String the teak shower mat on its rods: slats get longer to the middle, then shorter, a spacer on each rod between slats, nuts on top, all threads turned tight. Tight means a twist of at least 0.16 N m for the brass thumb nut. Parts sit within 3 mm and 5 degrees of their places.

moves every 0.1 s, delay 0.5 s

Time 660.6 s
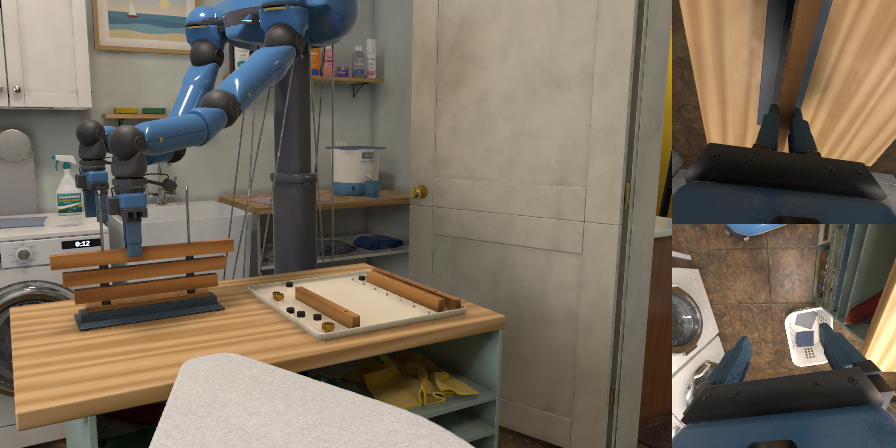C509 R333567667500600500562500422094e367520738 L392571566500600500548500412026e427493636

L502483500
L507484497500500501500
L513489494500499501496
L525493489499499502500
L535496484498499503500
L543500482498499505500
L546503484497499506500
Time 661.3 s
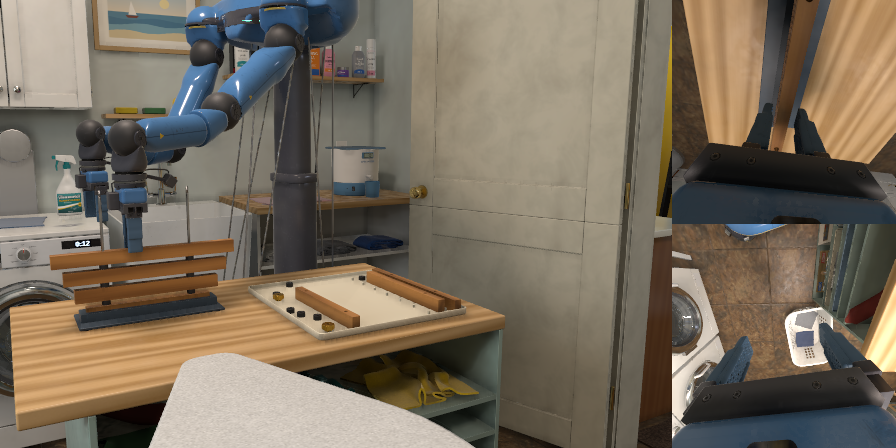C509 R333567667500600500562500422094e367520738 L392567566500600499548499412032e428495637

L547507490495497508500
L547511496493496511500
L545514503492496512500
L543516508491497513500
L542517511491497514500
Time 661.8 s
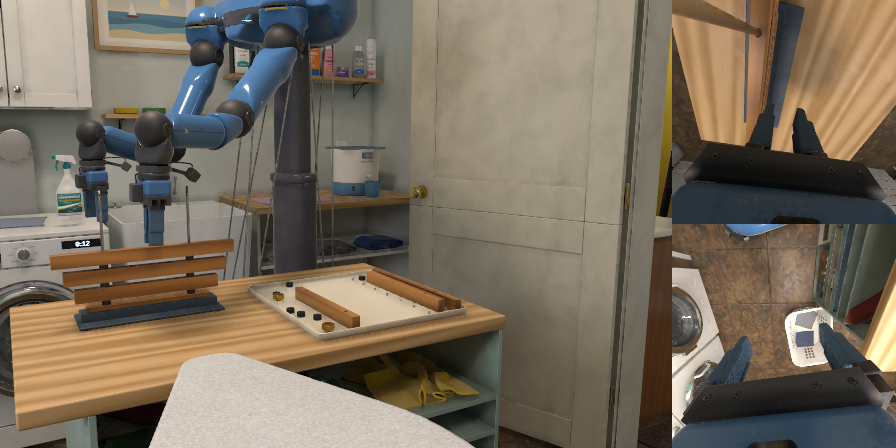C509 R333567667500600500562500422094e367520738 L408564559495600497550500413028e437499636

L543517511491497513500
L543517510492497512500
L543518510492498512500
L544517510492498511500
L543517510493499509500
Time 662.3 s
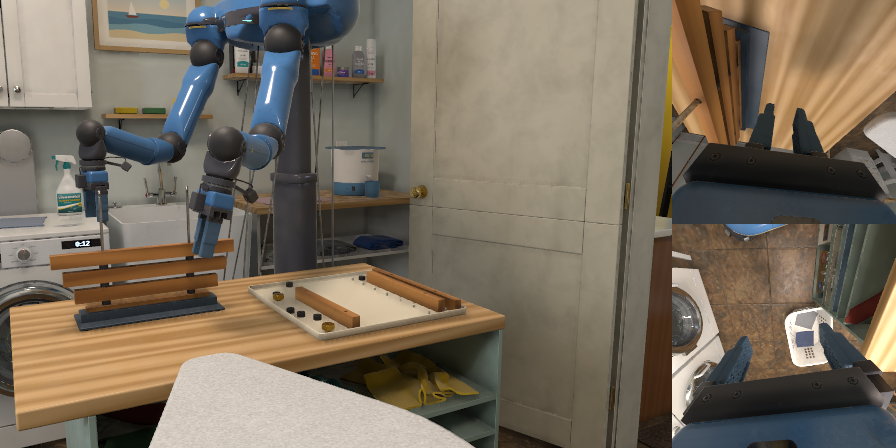C509 R333567667500600500562500422094e367520738 L433570558475595483555500416028e456515647

L540518509494499508500
L535517508494499508500
L524516506496499505500
L512514503498500502500
L504510501
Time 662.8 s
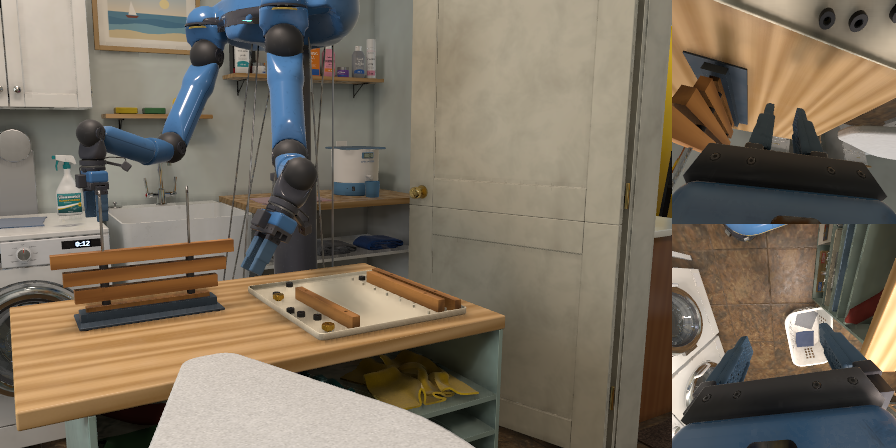C509 R333567667500600500562500422094e367520738 L457580564455583467559500419028e469525662

L501506500
L500503500
hold
hold
L500510501
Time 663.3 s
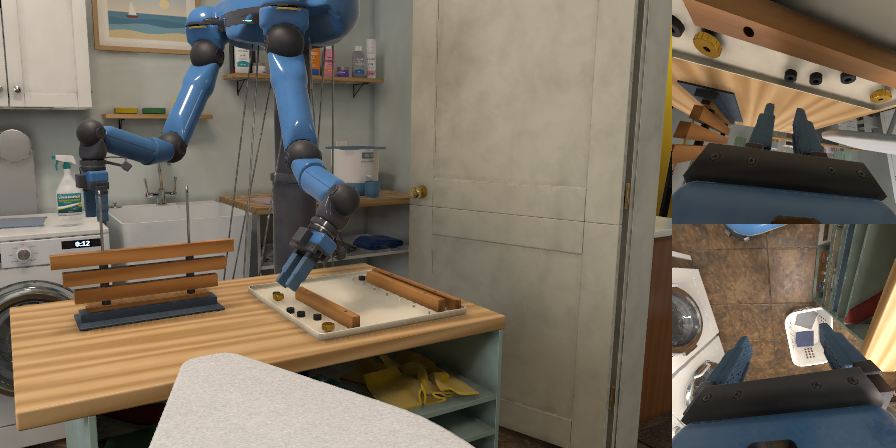C509 R333567667500600500562500422094e367520738 L472589568446574460559500420028e477524664

L500521500
L500523500
L500519500
L500511501
L500503500
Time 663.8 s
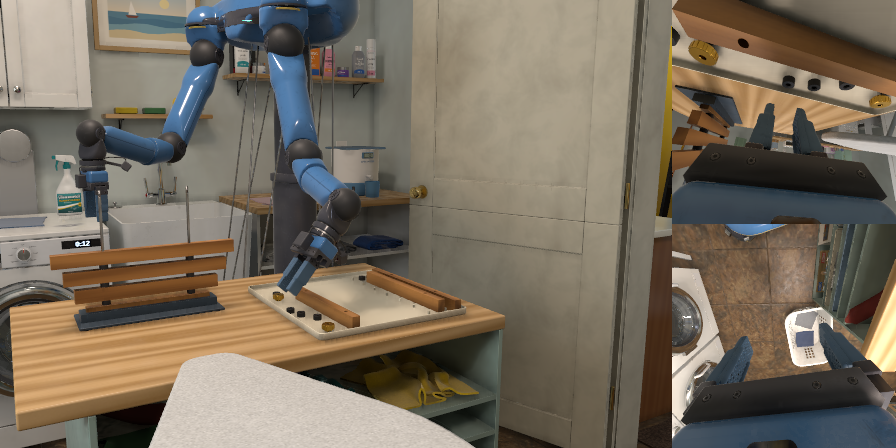C509 R333567667500600500562500422094e367520738 L473591568446574460559500420028e477524663

hold
L500499501500500500472
hold
hold
hold
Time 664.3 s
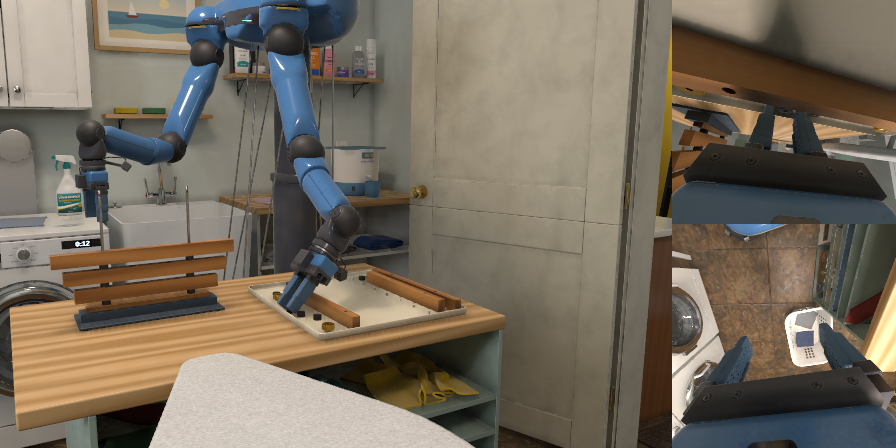C509 R333567667500600500562500422094e367520738 L472601568446574460559500420028e479521658

hold
hold
hold
hold
L500485500
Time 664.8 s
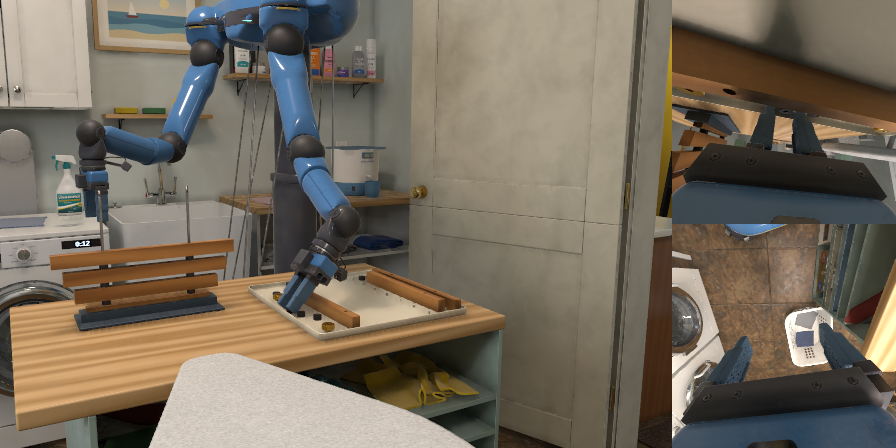C509 R333567667500600500562500422094e367520738 L472601568446574460559500420020e479521658

L499470499
L494460499500499500500
L487455499
L477455498500498500500
L467458496500497500500
L461461494501496500500
L458464493501496500500
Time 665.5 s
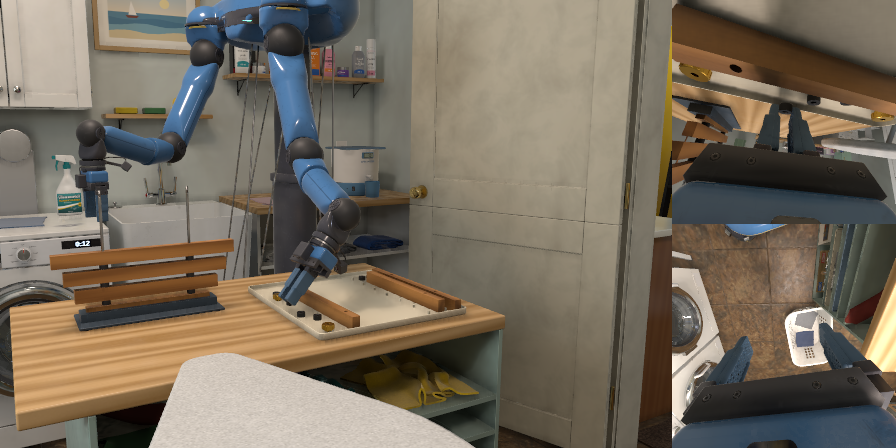C509 R333567667500600500562500422094e367520738 L472594568447574460560500420016e478523662

L457466494500496500500
L457467495500495500500
L457467494501493500500
L457466493501493500500
L457467494501492499500
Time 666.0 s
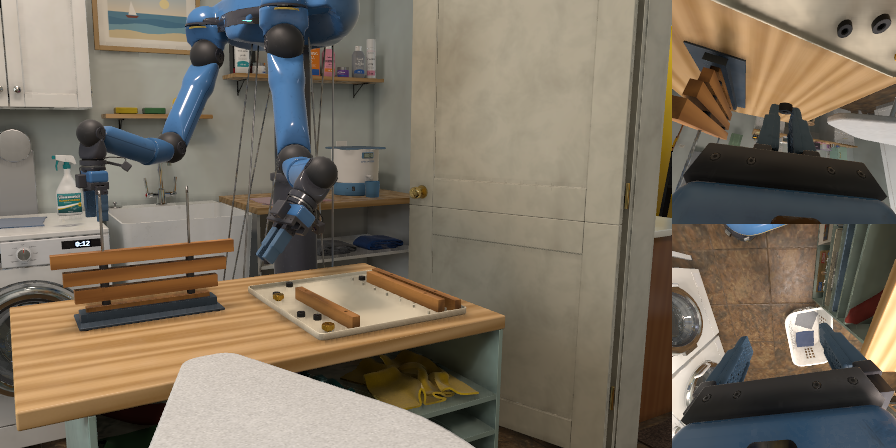C509 R333567667500600500562500422094e367520738 L459571566449575457564500423016e470528669

L457469494501491499500
L454472494500490500500
L452476495500490500500
L451478495499491501500
L451480496499491501500
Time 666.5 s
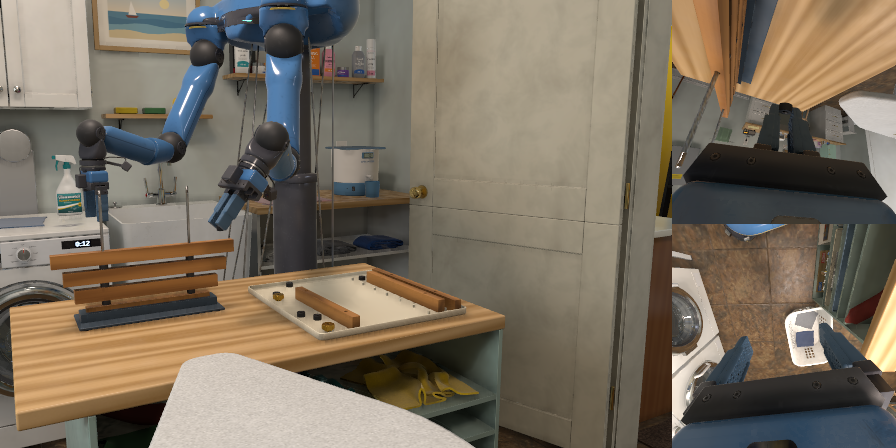C509 R333567667500600500562500422094e367520738 L435553562455576453572500431016e462528667

L450481496499490501500
L450482496498490501500
L452485497498491501500
L457487497499492501500
L469493498499494501500
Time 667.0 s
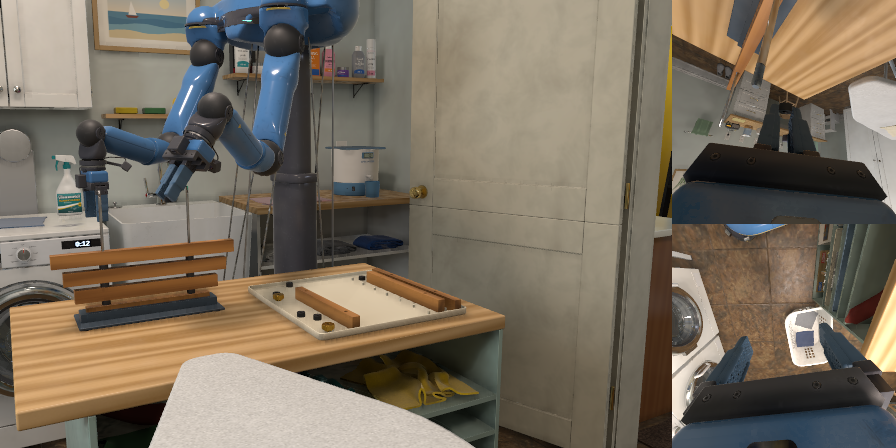C509 R333567667500600500562500422094e367520738 L409538559465577446584500445016e450524662

L481499499499497500500
L492503500
L499504500
hold
hold
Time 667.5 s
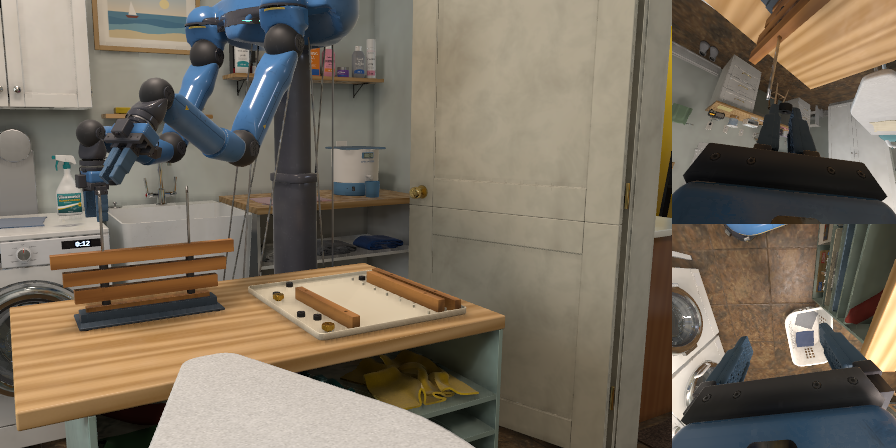C509 R333567667500600500562500422094e367520738 L383530557474575439592500461016e435517657

hold
L499503501500499500500
L499507500
L500508500
L501509500
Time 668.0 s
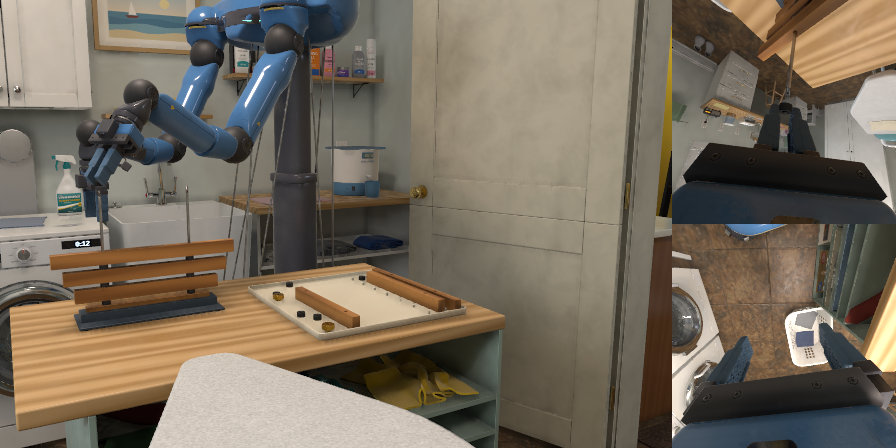C509 R333567667500600500562500422094e367520738 L378531556476574438593500464016e432516656

L501515500
L500527501
L500534499
L500540499
L500543501
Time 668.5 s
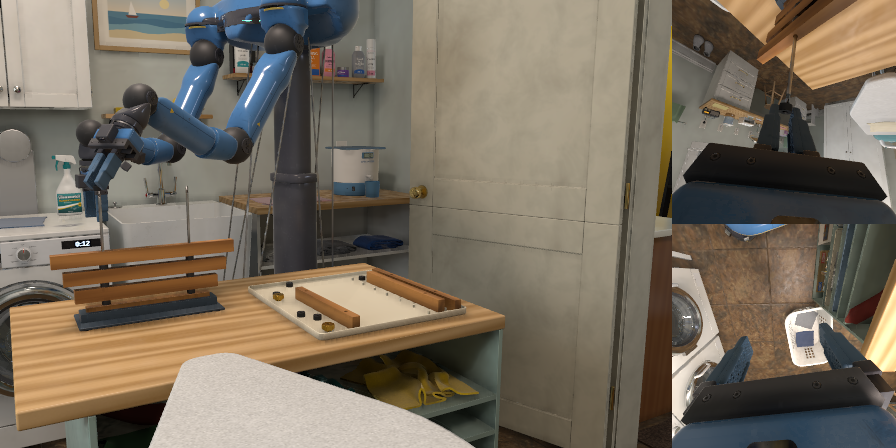C509 R333567667500600500562500422094e367520738 L378533556476574437593500464016e432516657

L500541501
L500533501
L500525501500500500512
L500514500
hold
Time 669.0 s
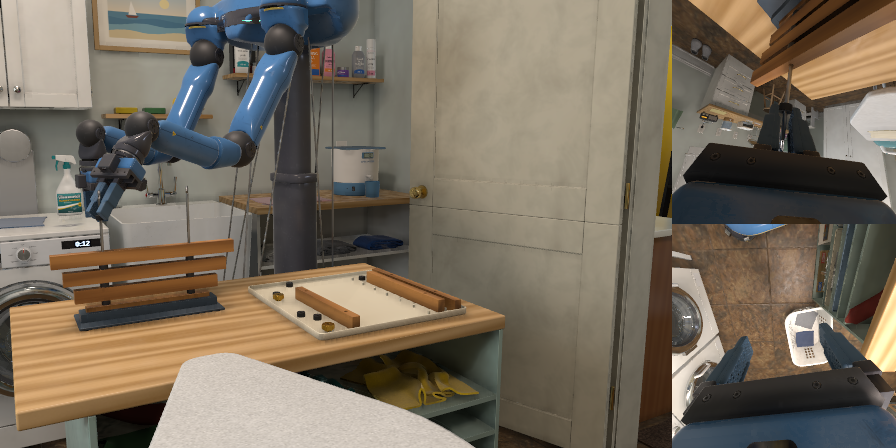C509 R333567667500600500562500422094e367520738 L378551556476574437593500464016e433518660

hold
hold
hold
L505496513
L511492527
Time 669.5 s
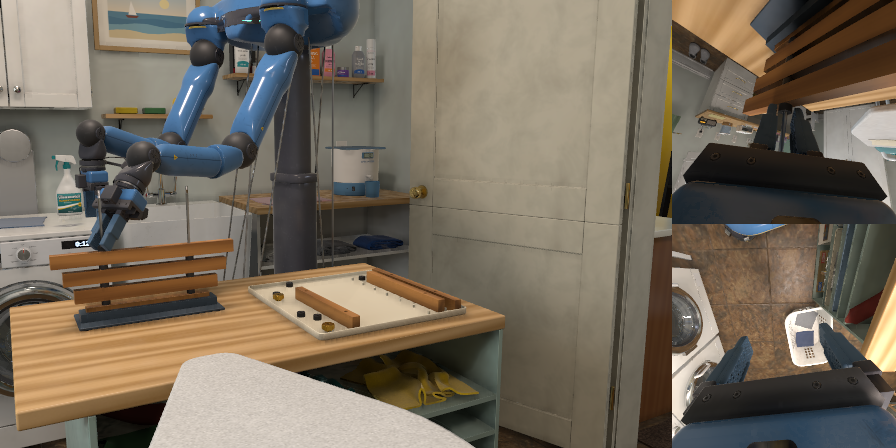C509 R333567667500600500562500422094e367520738 L378565556476574437593500464028e434519661

L518489537
L524487543500499500500
L530488543501496500500
L536490539501494500500
L541492534502493499500
L545493529502492499500
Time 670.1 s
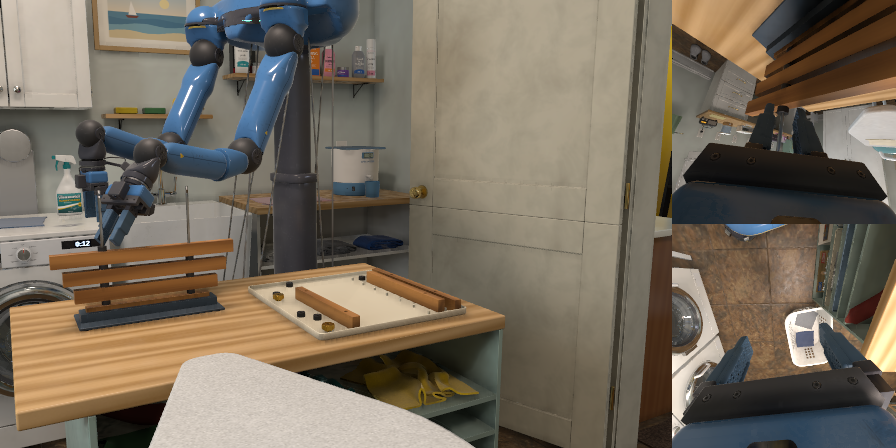C509 R333567667500600500562500422094e367520738 L381562564476574437593500464028e437523666

L549495525502491499500
L552496522502489499500
L554498517502488500500
L555500511502487500500
L556503503502487499500
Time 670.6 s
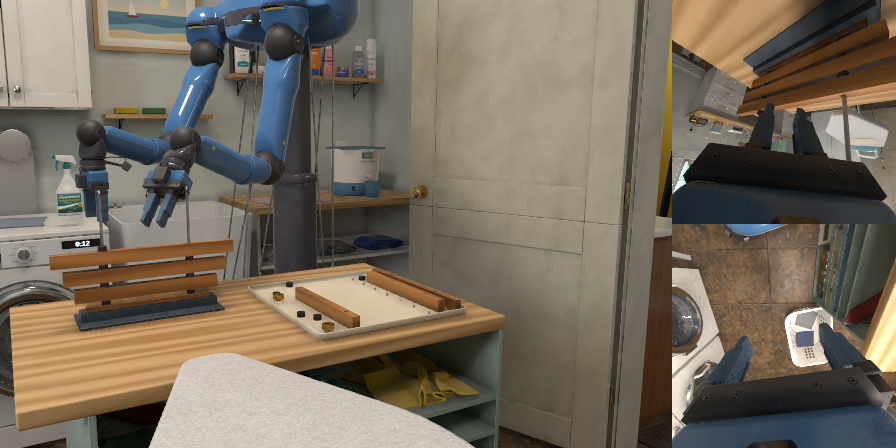C509 R333567667500600500562500422094e367520738 L400557585482576437596500473028e450533686

L556507495501486499500
L552511486499486500500
L549515478498486500500
L544517470498487499500
L540518466498487499500
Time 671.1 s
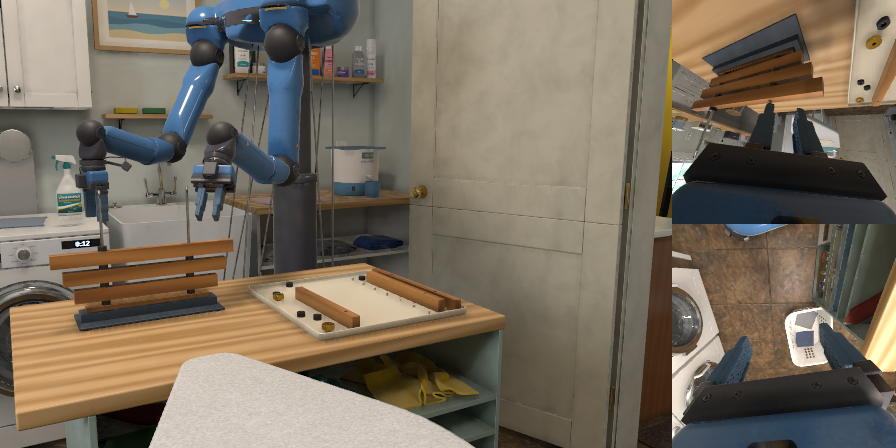C509 R333567667500600500562500422094e367520738 L429555594496578437600501494028e460536700

L538520464497487499500
L537522464497488499500
L536525466498488499500
L535527470498488499500
L532531475499489499500
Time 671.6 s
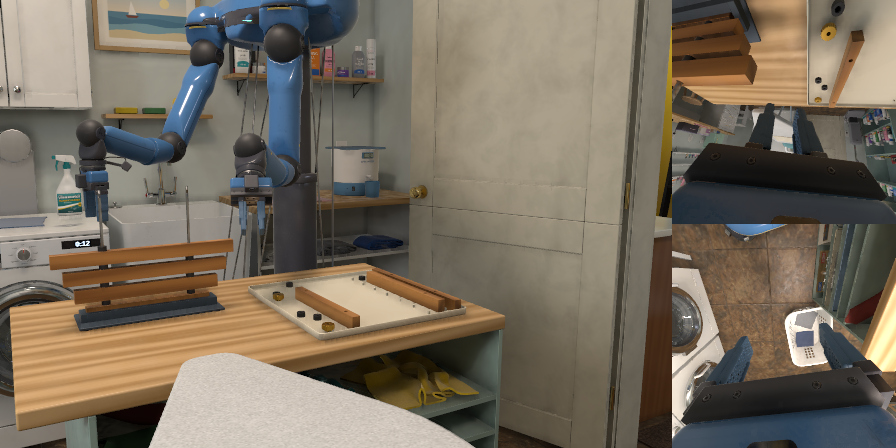C509 R333567667500600500562500422094e367520738 L455563583511577437598500518028e461536699

L528534480500490500500
L520531487500493500500
L511524493500496500500
L504515497
L501507499
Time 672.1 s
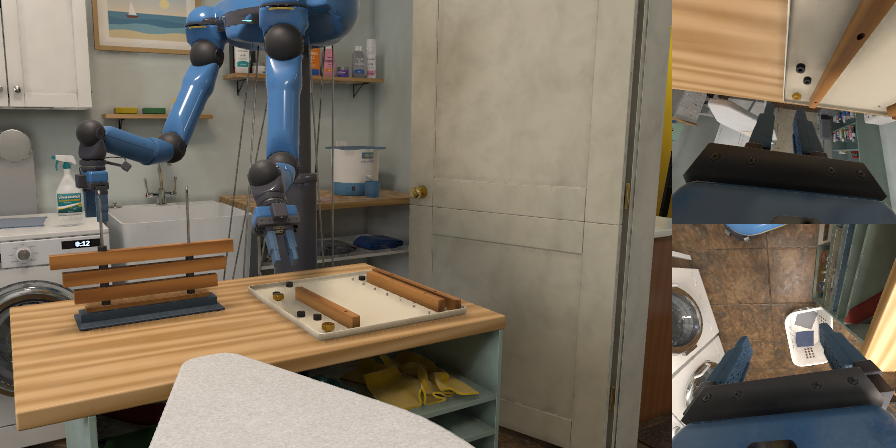C509 R333567667500600500562500422094e367520738 L475577566527574439592500540028e461533683

L500503501
hold
hold
hold
L500511500
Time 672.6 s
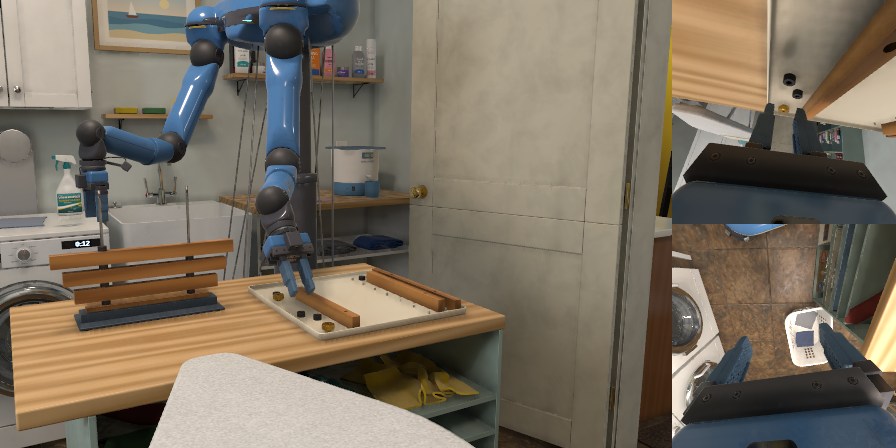C509 R333567667500600500562500422094e367520738 L482590560532574442587500548028e462530673

L500521500
L500523500
L500519500
L500511501
hold
L500499500
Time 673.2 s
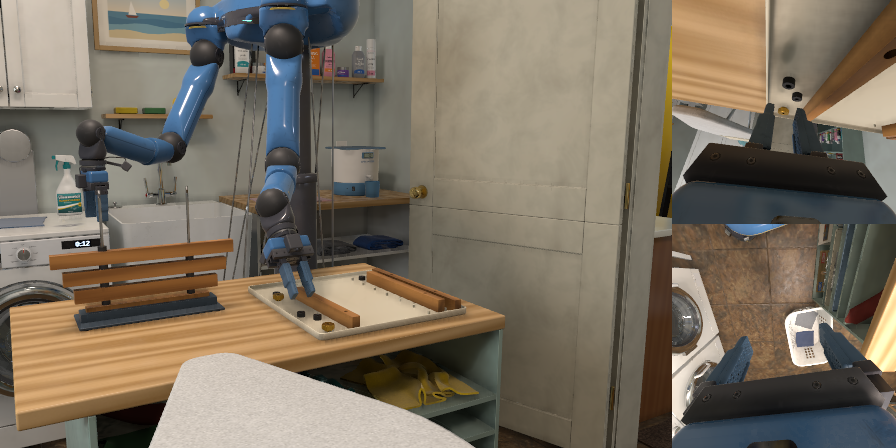C509 R333567667500600500562500422094e367520738 L482593560532574441588500548028e462530672

L500499500500500500472
hold
L500500500
hold
hold
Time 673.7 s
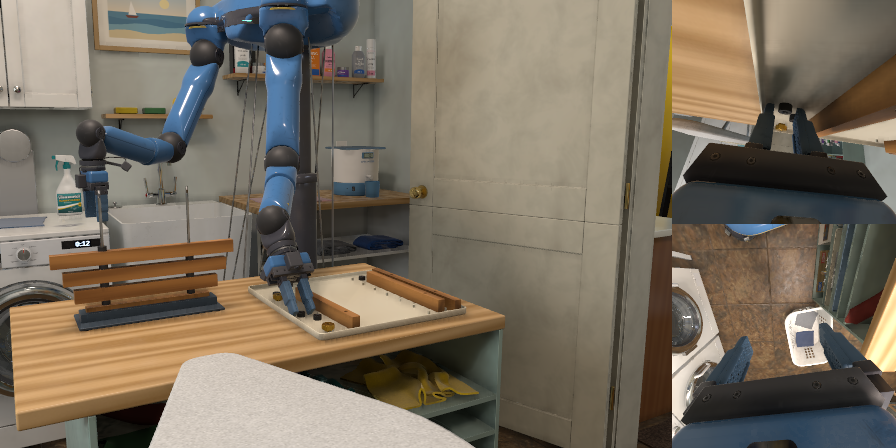C509 R333567667500600500562500422094e367520738 L482601560532574441588500548028e462529670

hold
L500486500
L499471500
L495459502
L490453504
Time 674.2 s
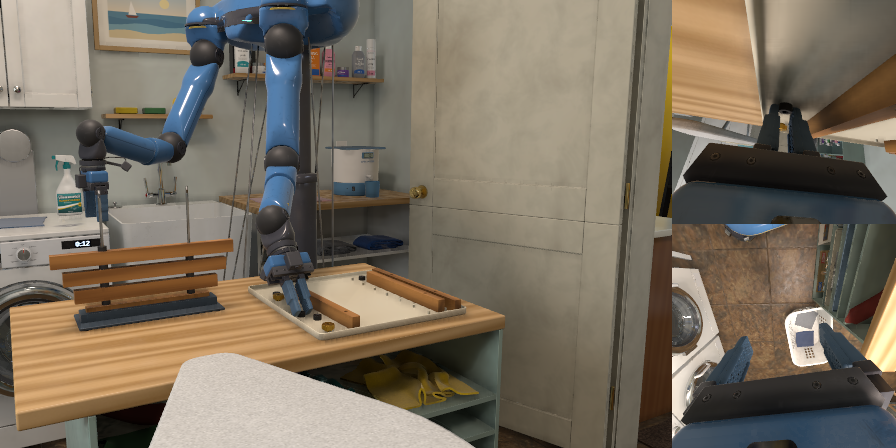C509 R333567667500600500562500422094e367520738 L482601560532574441588500548017e462529670

L481453506
L473456508
L468458509
L466460510
L464462510
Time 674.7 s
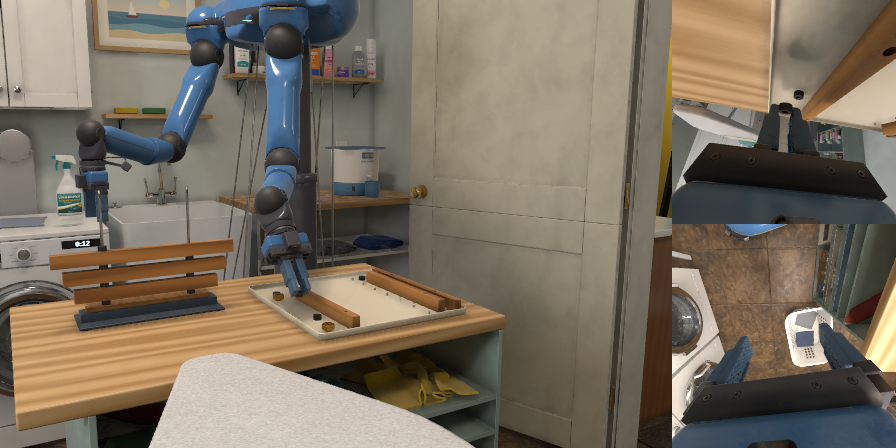C509 R333567667500600500562500422094e367520738 L481587561532574441588500548017e462530673

L463463510
L462463511
L461465511
L460466511
L459467511
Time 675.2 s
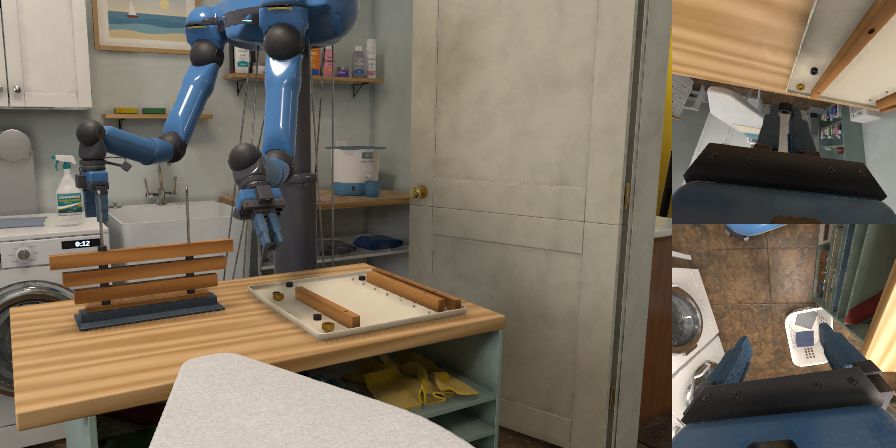C509 R333567667500600500562500422094e367520738 L465564566532574441588500548017e458532678

L457468511
L457470512
L460473511
L465478509
L475487507
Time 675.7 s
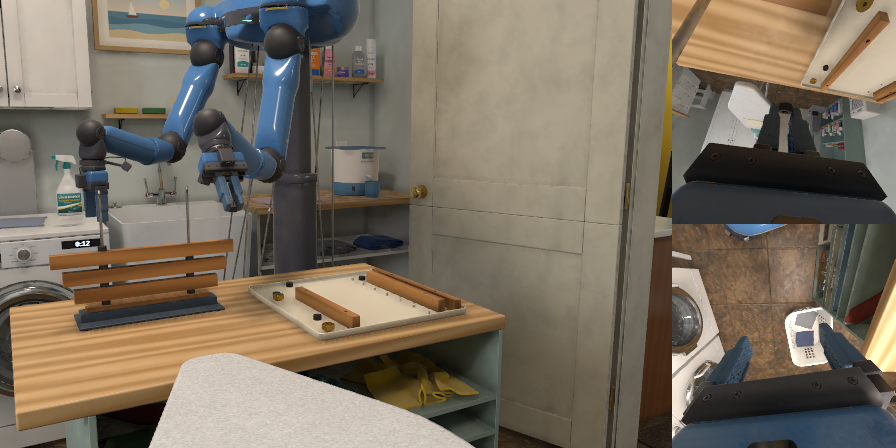C509 R333567667500600500562500422094e367520738 L443544572532574441588500548017e452531676

L485495505
L493501502
L498504500
hold
hold
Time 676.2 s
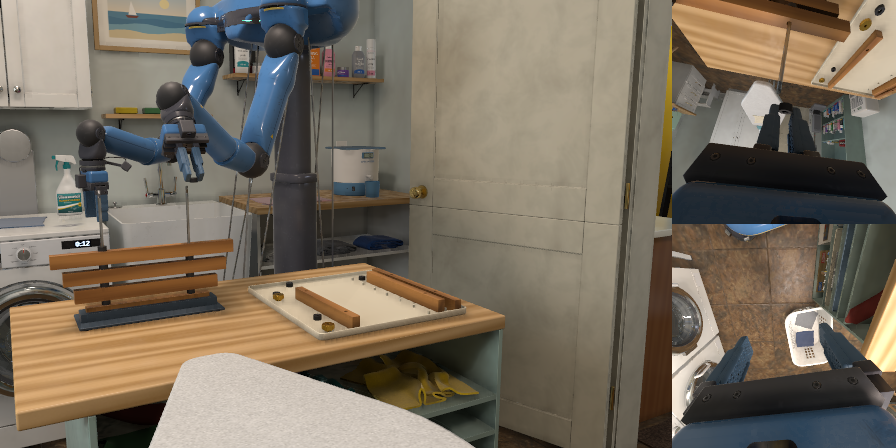C509 R333567667500600500562500422094e367520738 L422530577532574441588500548017e441527671

hold
L500503500
L500507500
L501508500
L501509500
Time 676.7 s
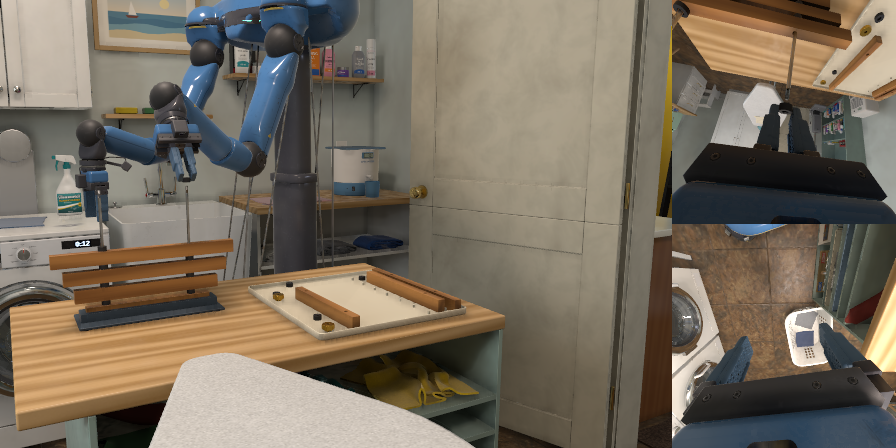C509 R333567667500600500562500422094e367520738 L419531578532574442587500548017e439526671

L500516501
L500525501
L500533500
L500539500
L500543500
L500541500
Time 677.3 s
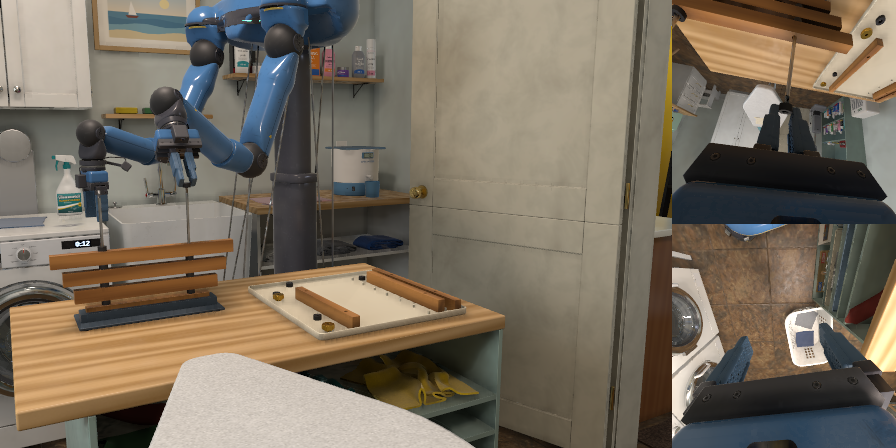C509 R333567667500600500562500422094e367520738 L419534578532574441588500548017e440527672

L500533501
L500523501500500500511
L500513501
hold
hold
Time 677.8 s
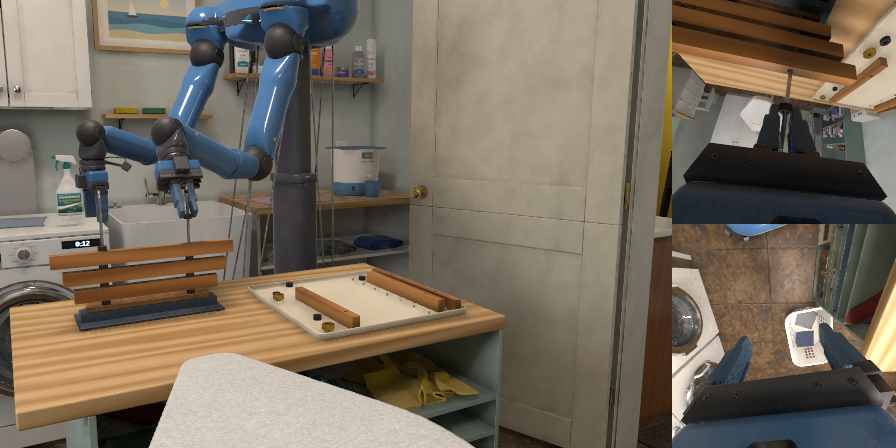C509 R333567667500600500562500422094e367520738 L419553578533574442587500549017e443529677

hold
hold
hold
hold
L494496510
